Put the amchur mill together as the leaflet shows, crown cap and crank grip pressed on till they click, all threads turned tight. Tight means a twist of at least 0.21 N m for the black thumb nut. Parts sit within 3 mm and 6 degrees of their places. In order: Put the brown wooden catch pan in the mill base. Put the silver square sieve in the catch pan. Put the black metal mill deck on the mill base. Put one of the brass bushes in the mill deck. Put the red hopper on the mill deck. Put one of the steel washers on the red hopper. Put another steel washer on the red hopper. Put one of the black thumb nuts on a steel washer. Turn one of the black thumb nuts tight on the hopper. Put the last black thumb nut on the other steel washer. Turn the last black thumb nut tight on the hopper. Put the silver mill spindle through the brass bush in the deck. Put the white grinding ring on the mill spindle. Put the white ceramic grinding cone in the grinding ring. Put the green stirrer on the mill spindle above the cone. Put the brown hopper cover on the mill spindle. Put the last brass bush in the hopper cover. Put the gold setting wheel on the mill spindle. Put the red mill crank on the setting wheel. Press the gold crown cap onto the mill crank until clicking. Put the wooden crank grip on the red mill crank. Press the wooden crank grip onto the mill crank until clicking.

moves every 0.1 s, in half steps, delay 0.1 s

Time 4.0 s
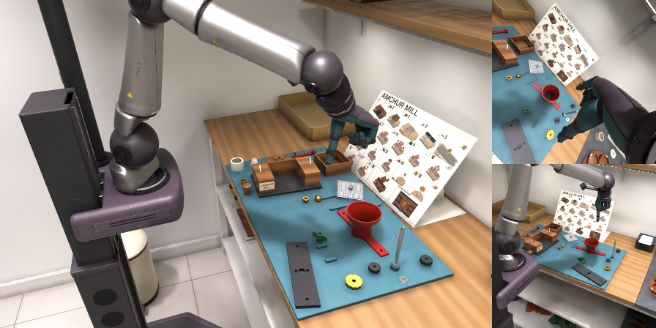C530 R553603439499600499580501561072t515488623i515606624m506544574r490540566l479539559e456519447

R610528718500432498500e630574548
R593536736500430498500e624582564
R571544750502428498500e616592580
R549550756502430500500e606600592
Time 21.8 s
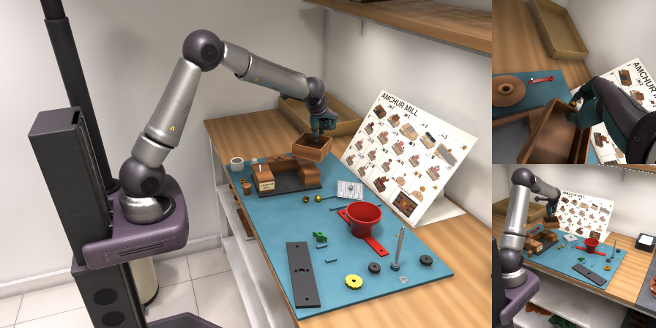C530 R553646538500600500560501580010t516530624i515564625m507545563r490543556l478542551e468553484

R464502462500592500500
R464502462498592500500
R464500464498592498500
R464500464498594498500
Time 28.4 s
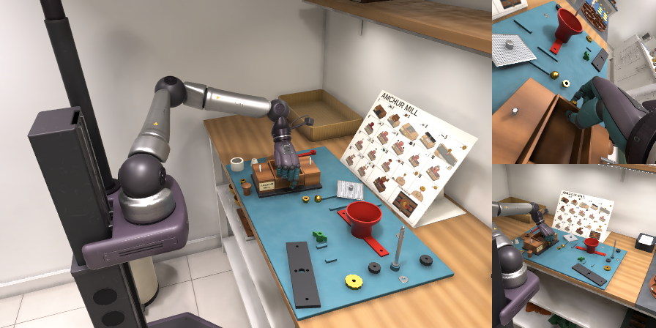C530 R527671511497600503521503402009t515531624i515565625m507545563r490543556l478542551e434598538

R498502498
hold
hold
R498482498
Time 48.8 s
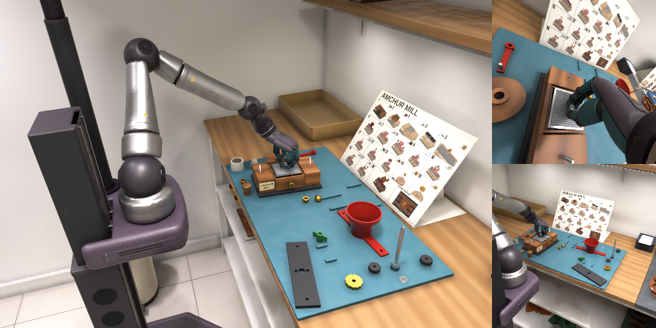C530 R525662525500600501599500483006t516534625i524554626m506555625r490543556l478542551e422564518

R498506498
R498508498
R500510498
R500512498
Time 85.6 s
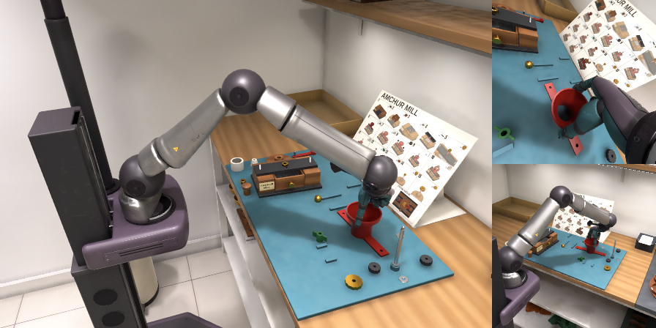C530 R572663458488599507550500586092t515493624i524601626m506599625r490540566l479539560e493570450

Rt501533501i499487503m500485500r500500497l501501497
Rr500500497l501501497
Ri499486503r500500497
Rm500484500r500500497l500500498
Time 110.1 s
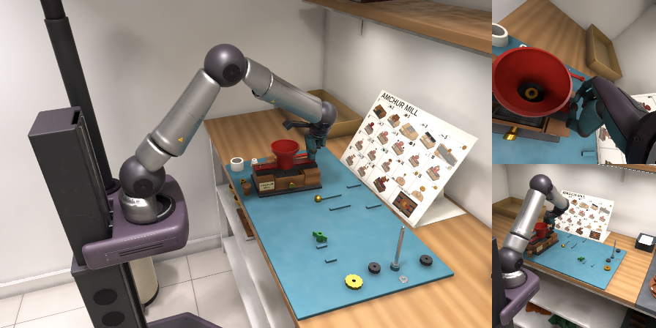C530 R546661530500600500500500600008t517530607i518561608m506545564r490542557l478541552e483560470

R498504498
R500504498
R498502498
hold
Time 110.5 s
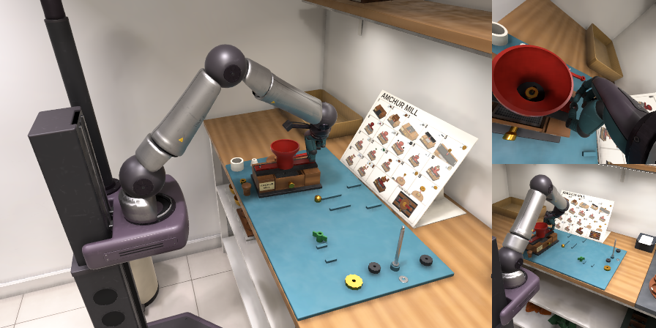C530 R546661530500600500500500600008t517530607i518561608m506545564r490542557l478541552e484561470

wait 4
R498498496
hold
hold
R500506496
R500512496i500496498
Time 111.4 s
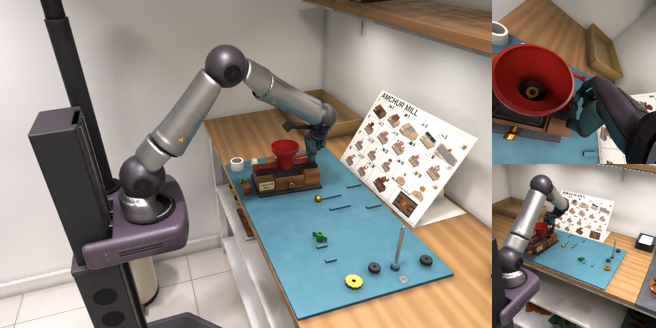C530 R546662530500600500500500600008t517530607i518561608m506545564r490542557l478541552e484561470

Rt500501500i500499500
Rt500499500i500501500
Rt500496501i500503500
R498500498t500494500i500505500
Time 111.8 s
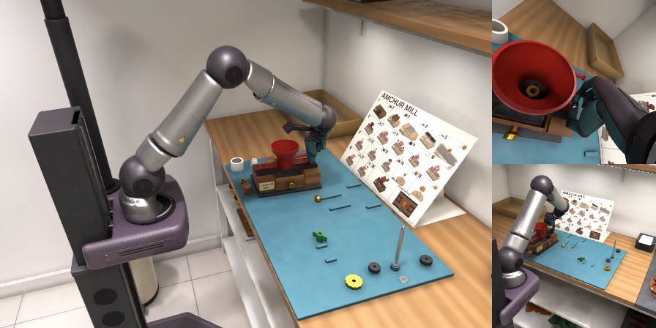C530 R546663530500600500500500600008t517530607i518562608m506545564r490542557l478541552e484562470

Rt500494501i499507500m500499504r500498503l500499502
Rt500497499m500499507r501497504l501497503
Rm500499507r500499506l501498505
R498496498t500499499i500502500m500500506
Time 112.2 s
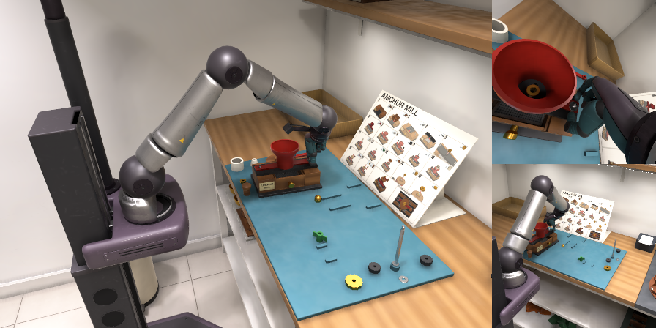C530 R546664530500600500500500600018t517524608i517569608m506544568r490540560l478540554e484562470

R502478488500502500500i500501500r500501503l500500503
R508458472500506500500r500500502
R520448434500514500500m500500501r500500502l500500502
R532452398500524500500e476472466
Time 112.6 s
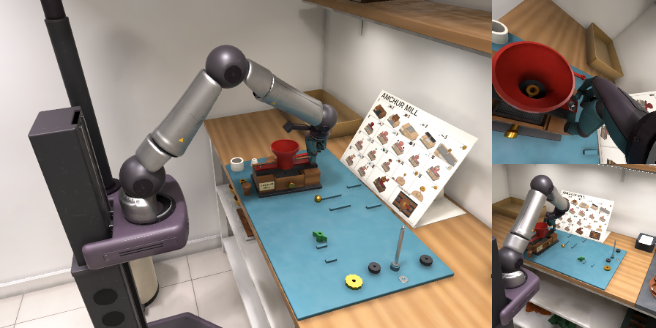C530 R547661529500600500501500600019t517523607i517570608m506544574r490540565l479539558e483561469

R544464366500532500500e478476456
R550470350500540500500e482478454
R550476342500544500500e484482452
R552478338500548500500
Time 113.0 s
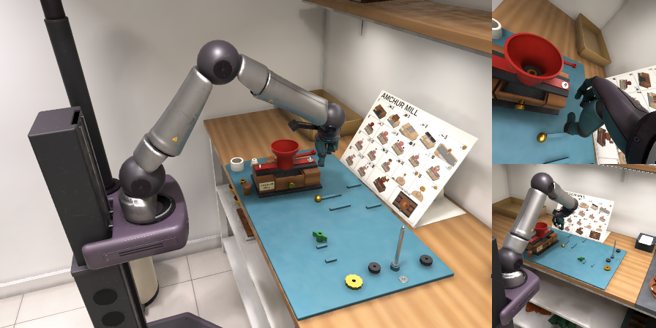C530 R553655511500600500516500599019t517523607i517570608m506544574r490540566l478539559e480556463

R552478338500552500500
R552478338500554500500
R552478338500556500500
R552478338500558500500
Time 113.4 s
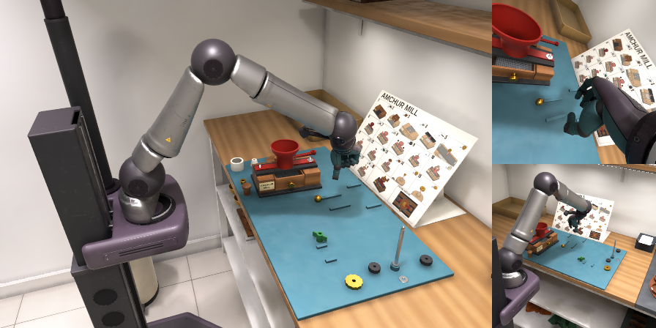C530 R561651486500600500542500591019t517523607i517570608m506544574r490540566l478539559e478554456

R552478340500558500500
R552478340500558500500
R552480340500556500500e512512478
R552480338498556500500
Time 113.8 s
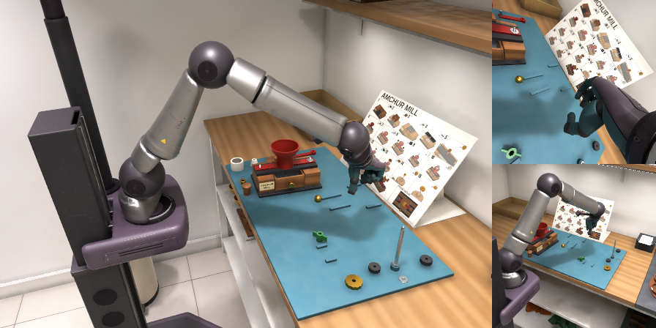C530 R570648461500600501568500573019t517523607i517570608m506544574r490540566l478539559e478554450

R552480338498554500500
R550480340498552498500
R550492342500548498500
R548512350500544498500
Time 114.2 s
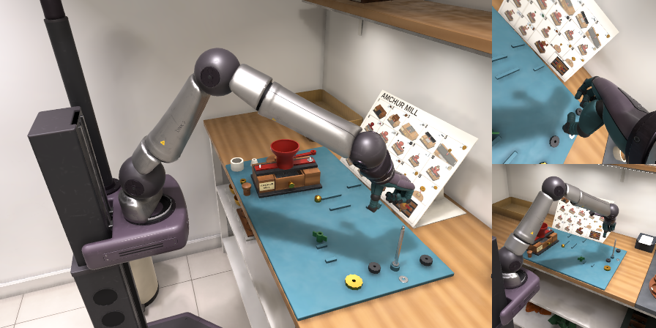C530 R579645436499600500587500550019t517523607i517570608m506544574r490540566l478539559e481558446

R540556378500538500500
R528600412498530500500
R514630450e548560474
R504638478498510498500e542558476
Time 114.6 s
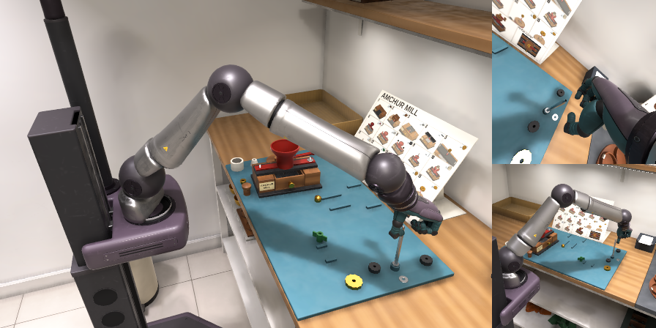C530 R586649417500600501595500531019t517523607i517570608m506544574r490540566l478539559e488565440

R498618494
R496590500
R498556500
R498530500
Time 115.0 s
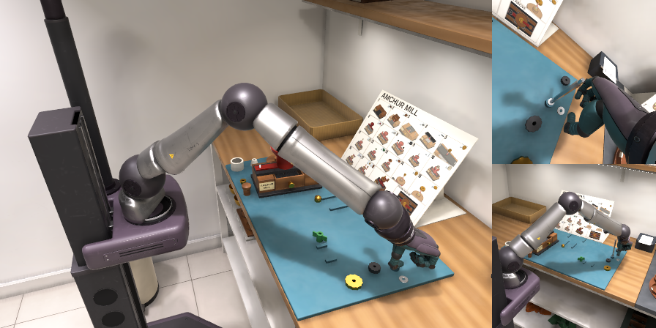C530 R587671412500600500597500526019t517523607i517570608m506544574r490540566l478539559e494573436

R498514502
hold
hold
hold
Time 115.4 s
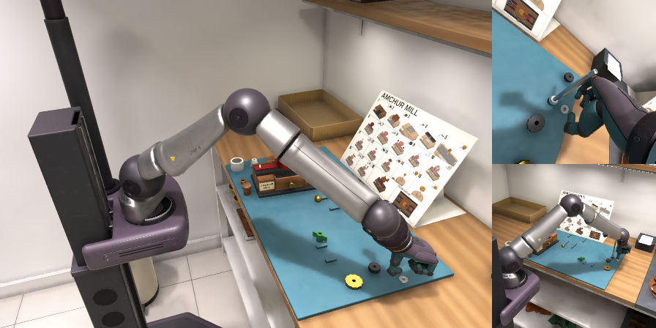C530 R587675412500600500597500525019t517523607i517570608m506544574r490540566l478539559e495575435

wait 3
R498498502
hold
hold
R496510504
R494522504
R494536504
R496540504
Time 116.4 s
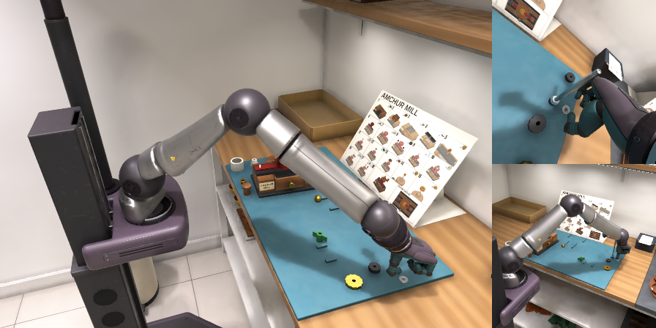C530 R587676413500600500597500526019t517523607i517570608m506544574r490540566l478539559e495576435

R496538504
R496530502
R496518500
hold
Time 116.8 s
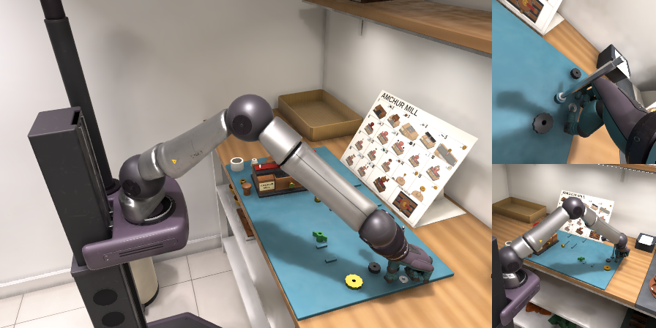C530 R587683413500600500597500526019t517523607i517570608m506544574r490540566l478539559e496578433

hold
Rt500505500i500495500
hold
hold
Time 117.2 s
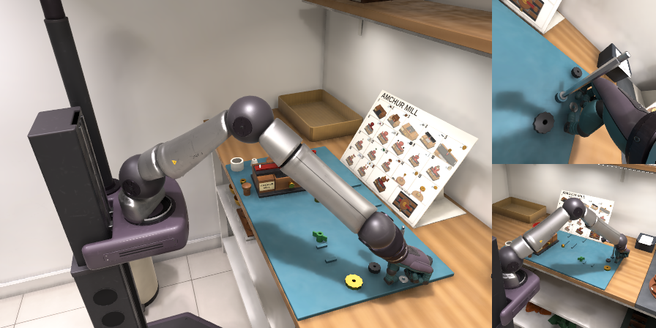C530 R587683413500600500597500525016t517525607i517568607m506544574r490540566l478539559e496579433

Ri500495501
Rt500502500
Rt500502500i500495500
Rt501503500i501495500
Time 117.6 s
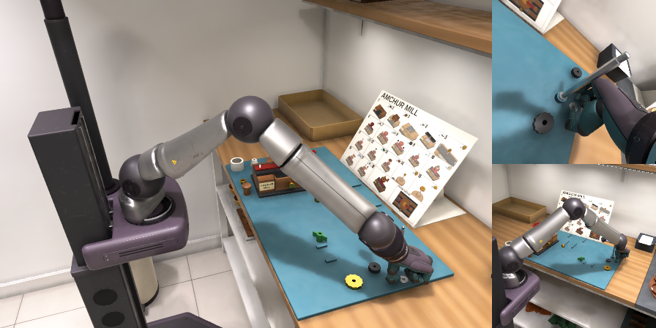C530 R587683413501600500597499525011t517528607i518564608m506544574r490540566l478539559e497579433

Rt501503500i501495500
Rt500504500i500495500
Rt500500499i500499499
Rt500502498i500497498m500500498r500500498l500500499
Ri501496498m500500497r500500497l501500497
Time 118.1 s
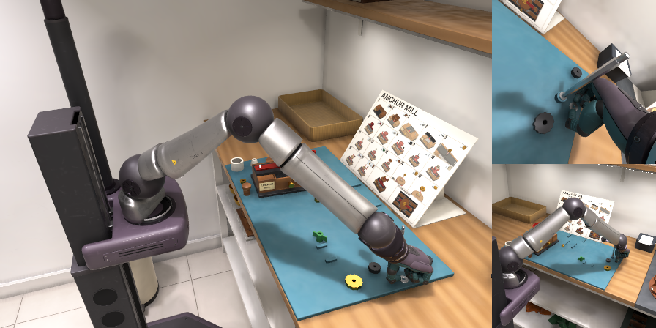C530 R587683413501600500597500525008t517530607i518561608m506544574r490540566l478539559e496579433

Rt501504499m500500497
Rm500500497r500500497l501501497
Rt500503498m500500497r500500497
Rm500500497l500500498
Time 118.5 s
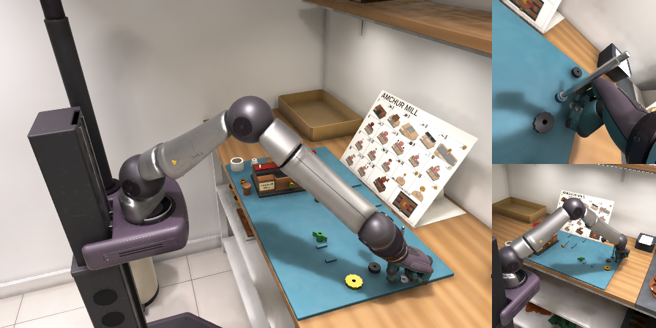C530 R587683413500600500597500525007t518531607i518562608m506544571r490540563l479539556e496579433

Rm500500497r500500497l500500498
hold
Rm500500497r500501498l500501498
R498500502
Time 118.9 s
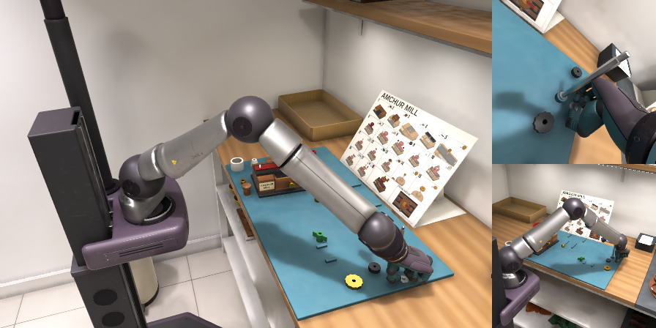C530 R587683413500600500597500525007t518531607i518562608m506544567r490540559l479540554e496579433

R498486502
R498468502m500501499r500501499l500501499
R498442500
R498418500
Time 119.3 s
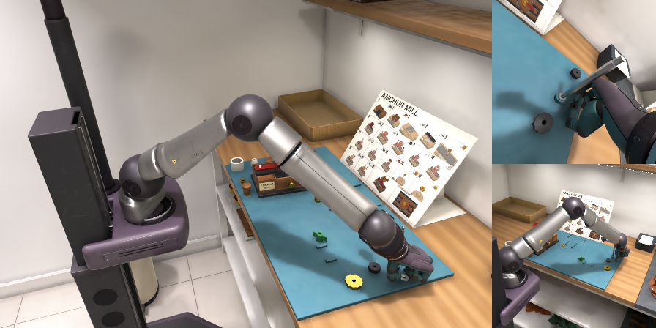C530 R587681413500600500597500526007t518531606i518562608m506544564r490542558l478541552e496578433

R498394500
R498376502
R496364504e468448538
R490360510500502500500
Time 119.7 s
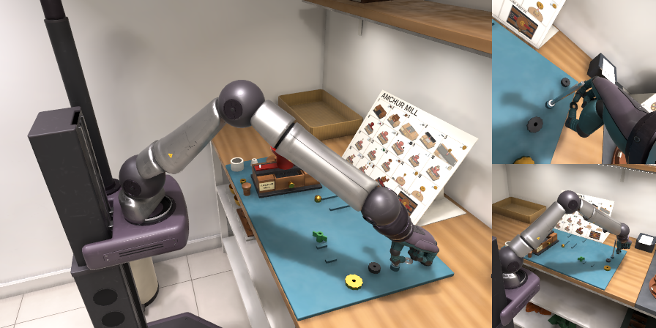C530 R587665413500600500597500526008t518531606i518562608m506545564r490542558l478541552e492571436

R476368528500508502500
R460382550500516502500
R440410576500524502500
R426440594500528500500
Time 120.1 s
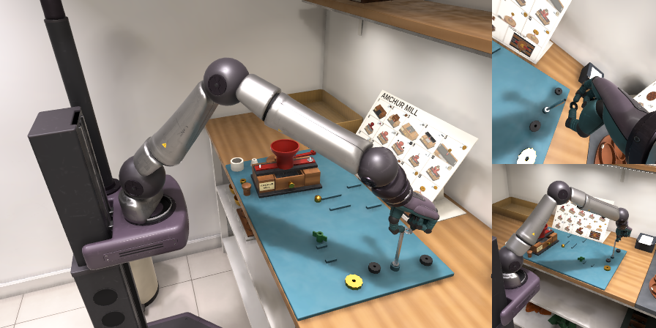C530 R583645418500600500598500521008t518531606i518562608m506545564r490542558l478541552e485561444

R416472606500532500500
R412492610500534500500
R410504612500538500500
R410506614500540500500
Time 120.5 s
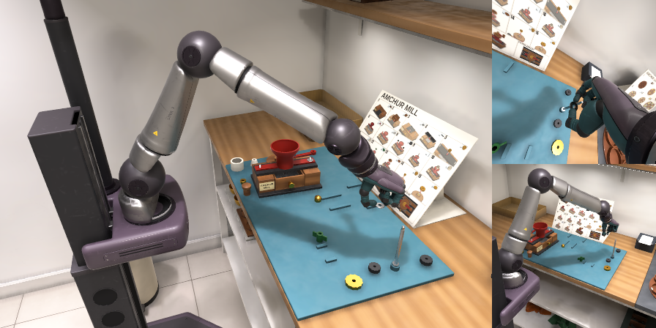C530 R571640434500600500600500503008t518531606i518562608m506545564r490542558l478541552e471550457

R412508614500542500500
R412508614500542500500e416482598
R412510614500542502500e416490596
R412508612500544502500e414498594
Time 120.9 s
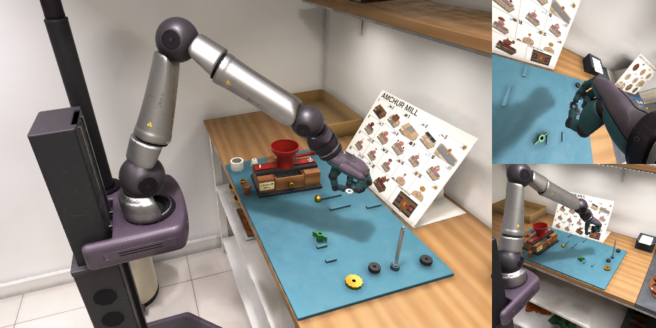C530 R557642452500600500598500481008t518531606i518562608m506545564r490542558l478541552e457545472

R412508612500544500500e414504592
R412508612500546500500e412514594
R412508612498546500500t500502499i501494497e412524600
R412506610498546500500e410534604
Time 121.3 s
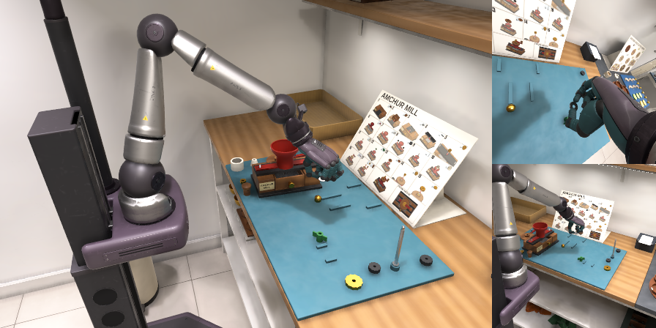C530 R543643470500600501591500458008t518531606i518562608m506545564r490542558l478541552e443544486

R412506610498546500500
R412506612498544500500
R412508612500542500500
R412508612500542500500
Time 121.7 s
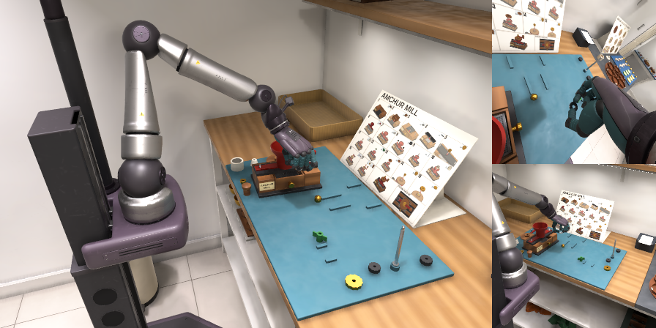C530 R529645488500600500578500437008t518530607i518561608m506545564r490542558l478541552e429550501

R412508612500540502500
R412508612500538502500
R414510612500534502500
R416514608500530502500
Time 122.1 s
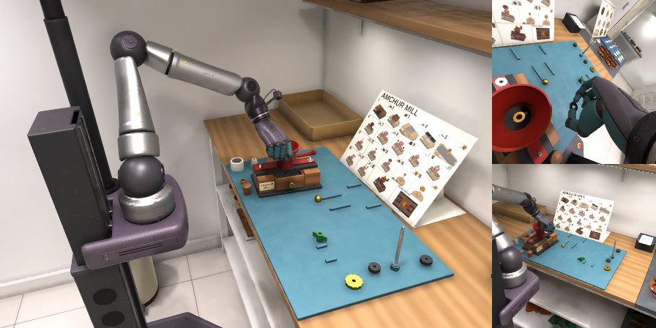C530 R515646505501600501563500422008t518530607i518561608m506545564r490542558l478541552e416558511

R426522596500526502500
R438528580500522502500
R458536552
R476538528
